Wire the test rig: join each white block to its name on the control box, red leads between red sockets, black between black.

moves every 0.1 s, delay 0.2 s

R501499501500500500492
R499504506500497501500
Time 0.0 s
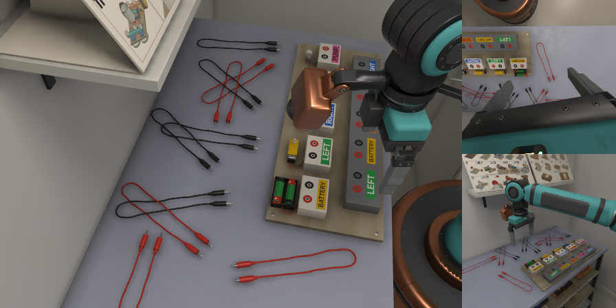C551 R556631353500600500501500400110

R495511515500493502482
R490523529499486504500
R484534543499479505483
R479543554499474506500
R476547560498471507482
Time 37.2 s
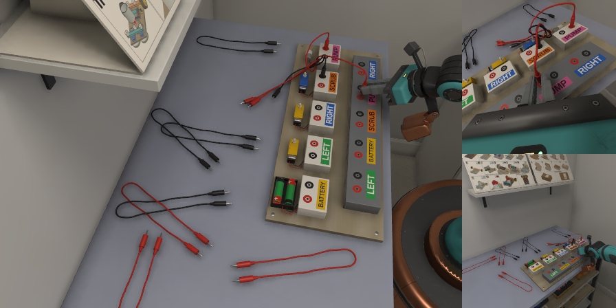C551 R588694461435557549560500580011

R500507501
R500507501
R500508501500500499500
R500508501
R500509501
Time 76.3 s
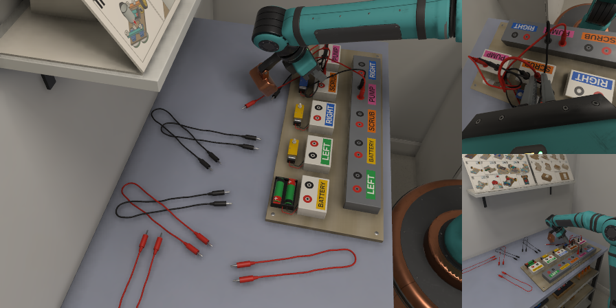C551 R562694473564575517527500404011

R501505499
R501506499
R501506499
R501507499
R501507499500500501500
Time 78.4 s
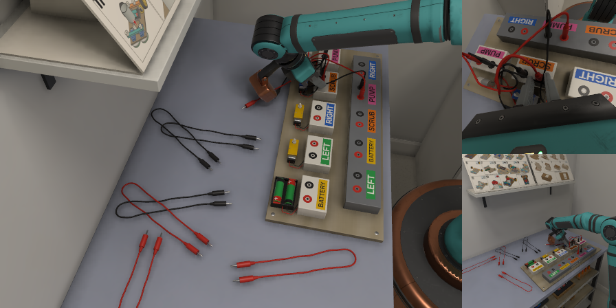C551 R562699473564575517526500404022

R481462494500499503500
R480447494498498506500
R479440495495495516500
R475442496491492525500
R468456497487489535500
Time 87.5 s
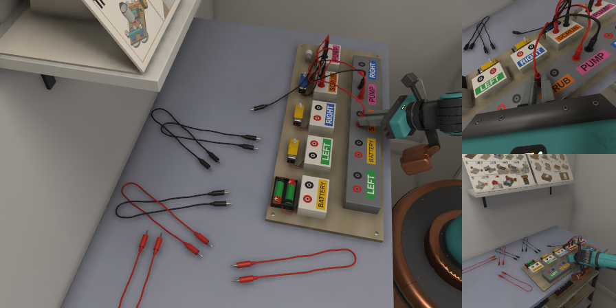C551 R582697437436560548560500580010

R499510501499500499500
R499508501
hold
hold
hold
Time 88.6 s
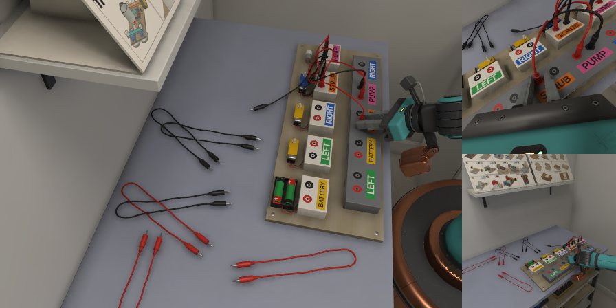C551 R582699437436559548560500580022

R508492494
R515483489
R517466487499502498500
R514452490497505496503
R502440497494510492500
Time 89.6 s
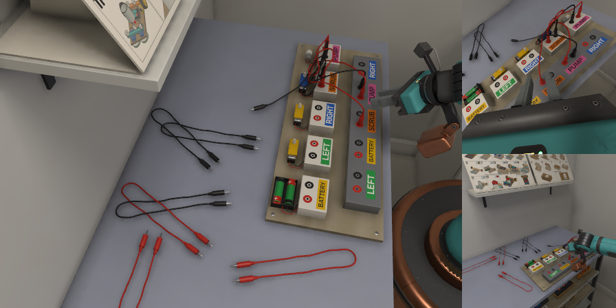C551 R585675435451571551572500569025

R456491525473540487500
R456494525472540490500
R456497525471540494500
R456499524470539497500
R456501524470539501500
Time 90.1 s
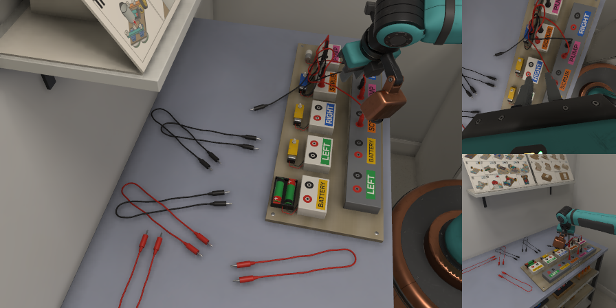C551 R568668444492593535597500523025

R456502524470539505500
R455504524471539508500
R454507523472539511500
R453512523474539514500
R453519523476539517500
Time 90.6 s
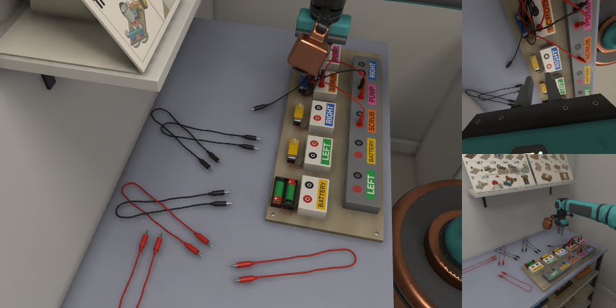C551 R547668455496599490593499462025

R457532520480535518500
R461547516484530517500
R471561509490521513500
R481568504495513508500
R489562499
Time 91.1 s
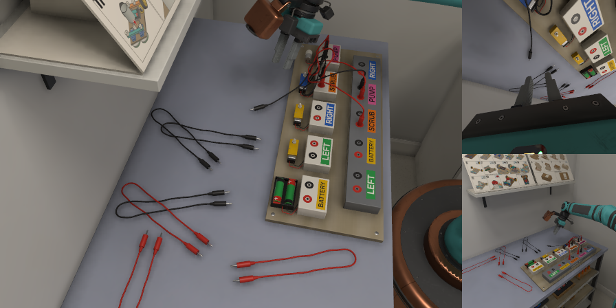C551 R529680464464588469563498422025

R494549497500502502500
R497530496
R499516497
hold
hold
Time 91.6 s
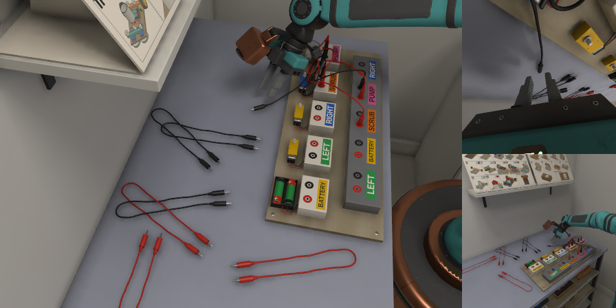C551 R524702464457585469556499417025

hold
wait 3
R501498498
hold
hold
R501498499
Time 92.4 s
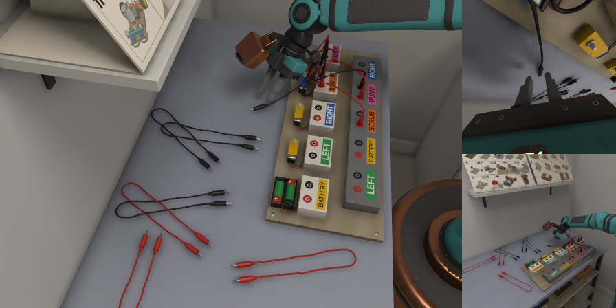C551 R524703463457585470556499417025

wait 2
R497503496501501501500
R493508492501502501500
R491513490501503501500
R492514491
R495514494500502501500
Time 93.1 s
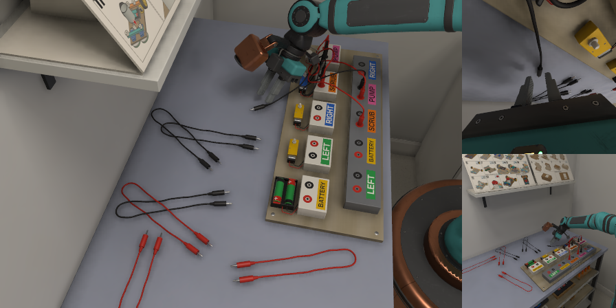C551 R522705462456585471555500417025

R498512496
R499508498
hold
hold
R501499499
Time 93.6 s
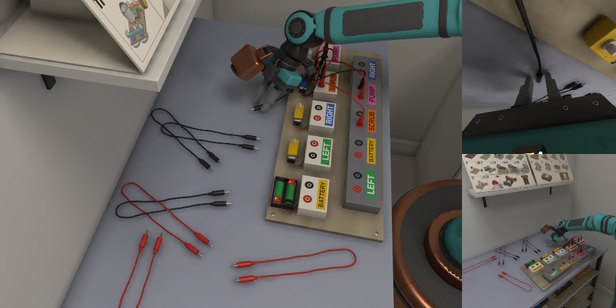C551 R520710460455585472554500416025

hold
hold
R501499499500500500475
hold
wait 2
R501491500500501499500
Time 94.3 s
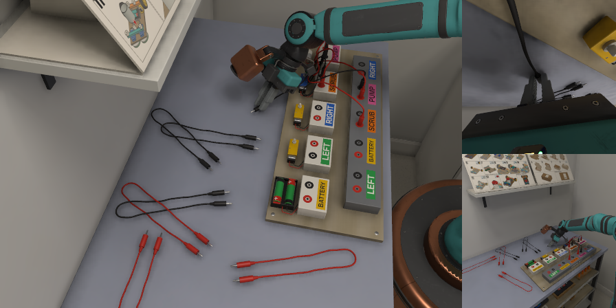C551 R521710460455585472554500416011

R502479500501502499500
R503459499502505498500
R505441498503509496500
R509428498503515494500
R513423498504522491500
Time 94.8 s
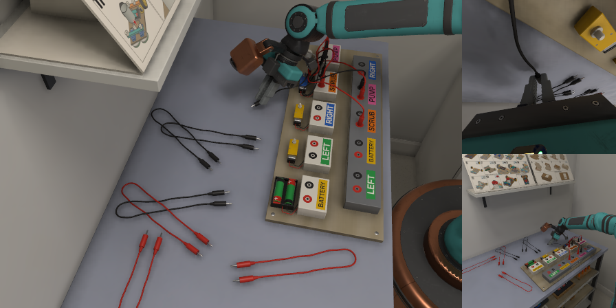C551 R521700460456586475550500413011

R519426497505530487500
R523433495505537484500
R527444495503542482500
R529455494501544481500
R530465494499545481500
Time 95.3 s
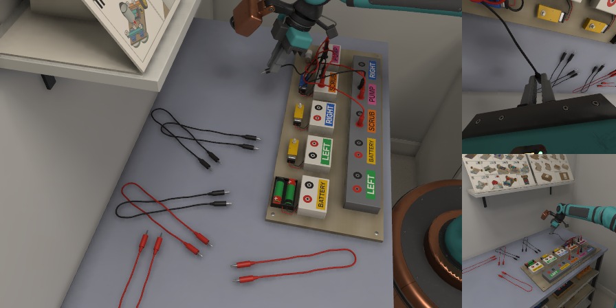C551 R528672459467594496509499400011

R531473494497546481500
R531479493494546481500
R532484493491546482500
R531488492488546483500
R531491492487546485500
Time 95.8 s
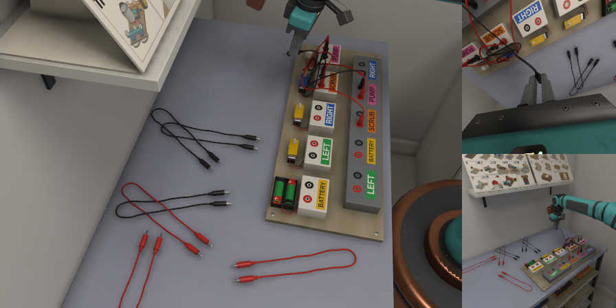C551 R539661457491599504452499412011

R531493492485546487500
R531495491483546489500
R531497491482546492500
R530498491481546494500
R530499491481546497500
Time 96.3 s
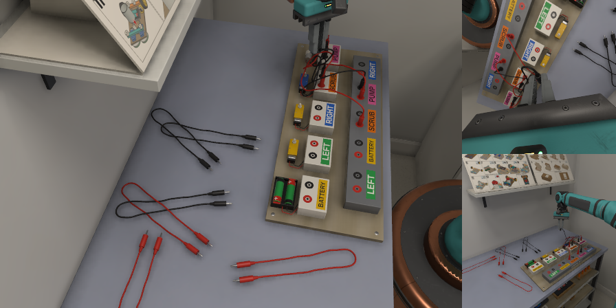C551 R553658453506598481406499466011

R529500492480546499500
R529500492480545502500
R529501492481545504500
R529502492482545507500
R529504492484546509500
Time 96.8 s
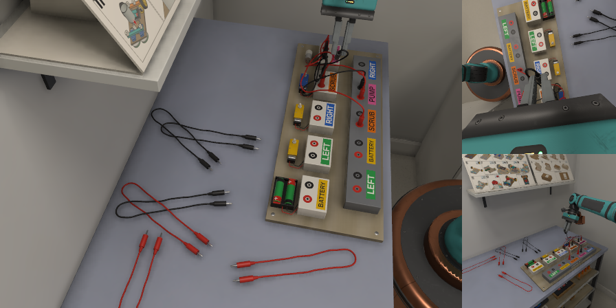C551 R564658451488590457403499525011

R528506493485546511500
R528508493487546513500
R528513494489546515500
R529520495491546516500
R527534496493541515500
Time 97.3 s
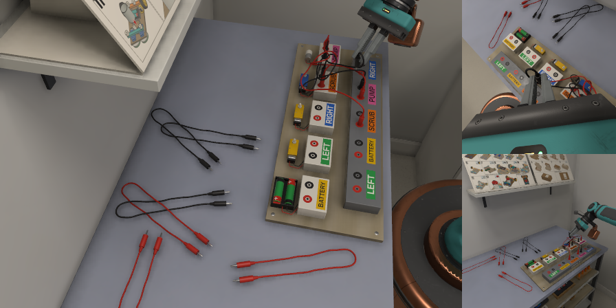C551 R576661447443573462444500583011

R522551497496531512500
R515561498498520508500
R509562499500511504500
R506551500500506501500
R503537500
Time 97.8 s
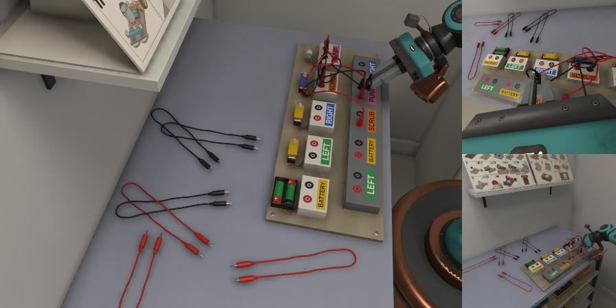C551 R584681446420559487484500599011

R502523500
R501513500
hold
R501502500
hold
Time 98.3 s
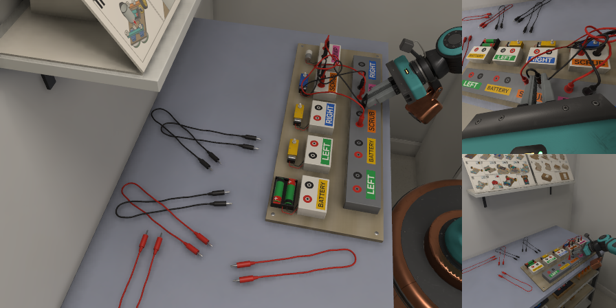C551 R584692446420559489486500599011

hold
hold
hold
R501500501
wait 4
R500500500
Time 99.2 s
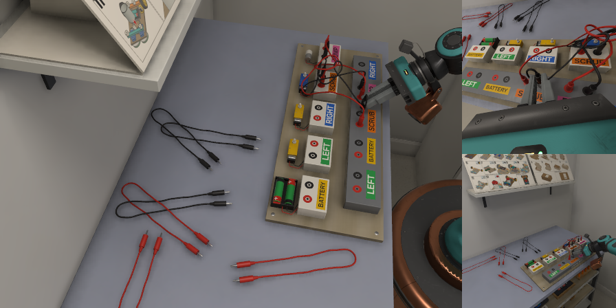C551 R584692446420559489486500599011

R500502500500500501500
R500505500
R500506500
R501506500
R501506500
R501506500
R500507500
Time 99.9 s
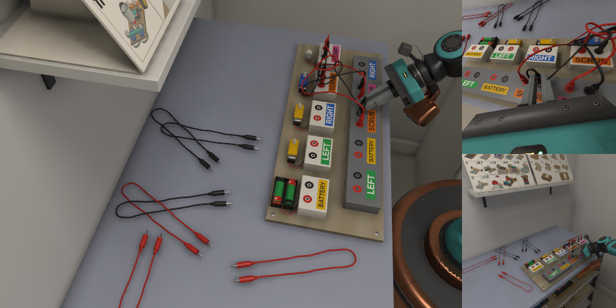C551 R584694446420559489486500599011

R500508500500500499500
R500509500
R500509500500500498500
R500510500
R499511500
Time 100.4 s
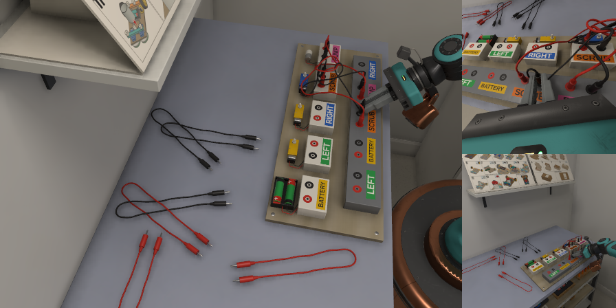C551 R584696446420558489486500599011

R499511500
R499511500
hold
hold
hold
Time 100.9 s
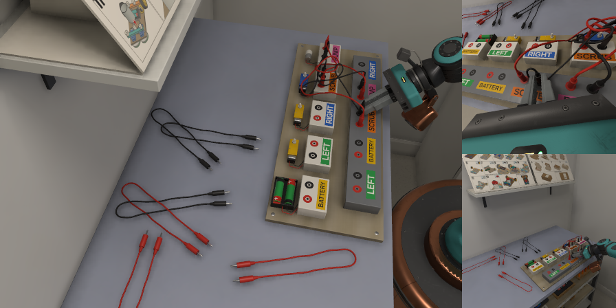C551 R584697446419558489486500599011

R500504500501500498500
R500500501500500499500
R501494501
R501488501
R501481500501499499500
R500474500501498499500
R501463500502493495500
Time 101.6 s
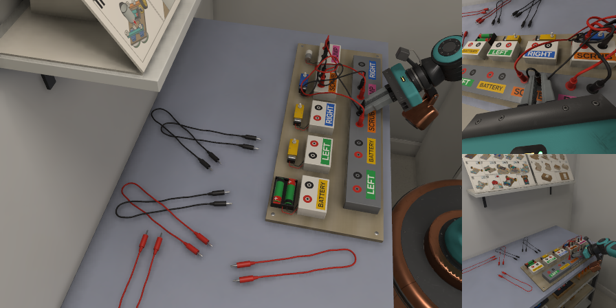C551 R584696446420559488486500599011

R500455500503487489500
R499446500505476482500
R497445500508464477500
R495457500512452476500
R493473501515443477500
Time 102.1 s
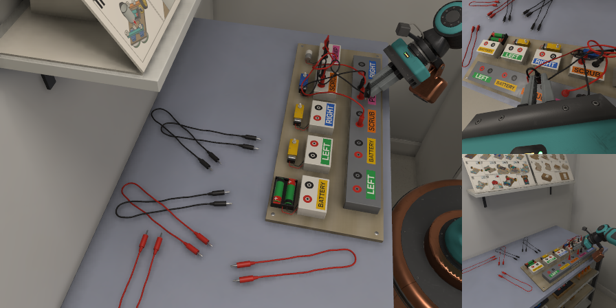C551 R584677446436573476464499593011

R492486501518438481500
R492491502519435485500
R493493502519433490500
R494494502517432495500
R496496501512430499500
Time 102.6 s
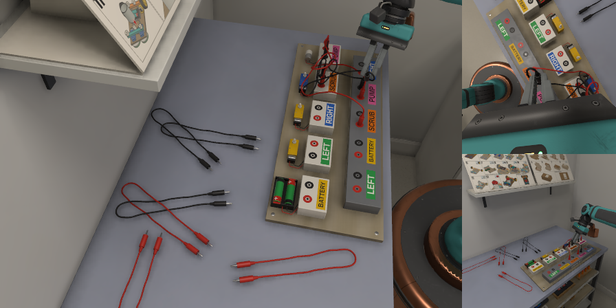C551 R581670446483591463409499541011

R498497500508429501500
R500497500504428501500
R501498500502428501500
R502498500500428500500
R502499500499428500500
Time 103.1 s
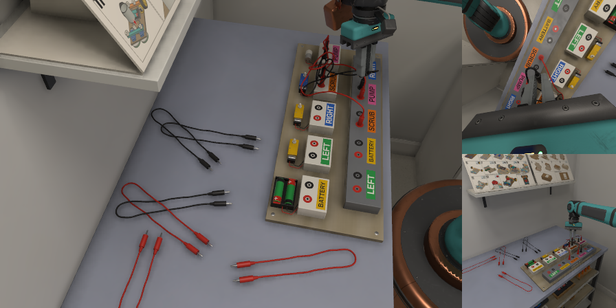C551 R579669447517597481423501436011

R501499500499427499500
R501499501499427500500
R501499501499427500500
R501499501500428500500
R502500500501428498500
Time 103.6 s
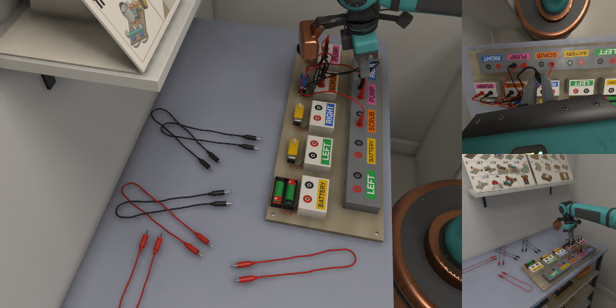C551 R579669447526596504516500401011

R503501500503429496500
R504504500507430494500
R505506499512432494500
R507508499518435495500
R508509498522437498500
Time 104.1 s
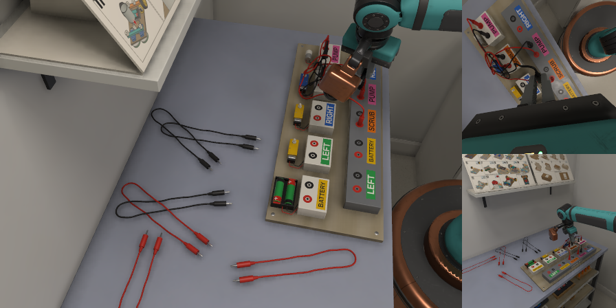C551 R580670448513594532592500462011

R508511498525439502500
R508513497525439506500
R508517497524441511500
R507522496522445514500
R505531496518456515500
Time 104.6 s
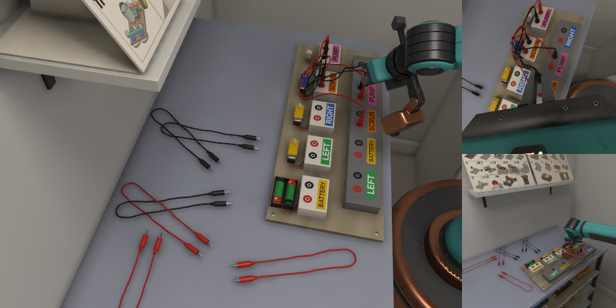C551 R583676447470577556588500548011

R503537497513468513500
R502535498507482509500
R501529500503491505500
R501518500
R500511500
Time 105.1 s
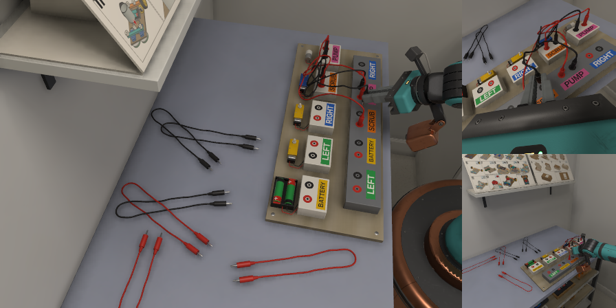C551 R584689446435559547558499581011

hold
hold
R501500501
hold
hold
